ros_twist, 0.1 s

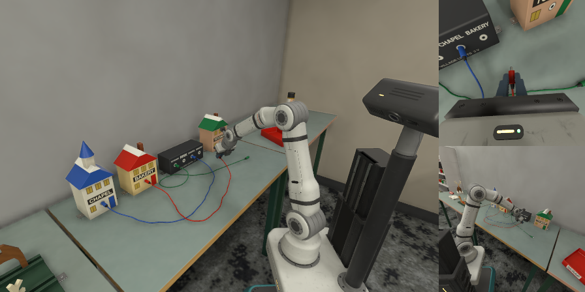R 371 -509 64, 30 -51 -81, -87 -49 -1, 13. Base. Camera 421 657 673, -4 -90 -42, -100 3 2

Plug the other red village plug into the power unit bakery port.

twist: {linear: {x: 0.139, y: -0.059, z: -0.019}, angular: {x: 0.03, y: 0.01, z: 0.70}}
gripper: {position: 0.000}
cmd_vel: {linear: {x: 0.000, y: 0.000}, angular: {z: 0.00}}
